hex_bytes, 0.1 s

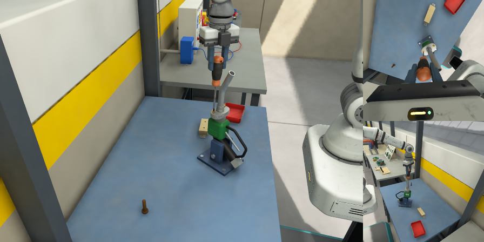R 114 345 849, 0 100 1, 95 -1 32, 33. Base. Camera 744, 0 55 84, 100 0 0

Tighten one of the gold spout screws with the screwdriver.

7F98078008068079C5C9F800800800
